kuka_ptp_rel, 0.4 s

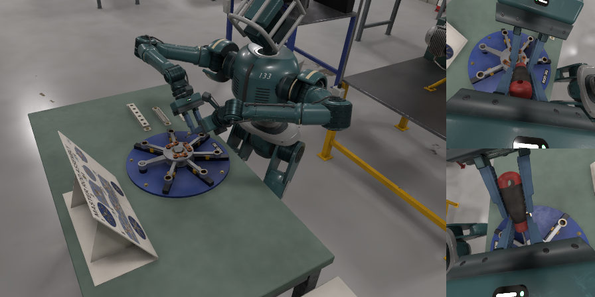R joints 104 45 -93 118 -71 52 -11, 402 -22 204, 9 63 -77, 99 -15 0, 27. L joints 115 40 -109 107 143 -48 129, 407 7 223, -11 -72 -69, -99 15 0, 33. Torso joints 402. Base. Camera 1212 734 955, -63 -49 -60, -64 77 4

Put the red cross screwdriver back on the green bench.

R: GRIP(0.0)
L: GRIP(47.5)
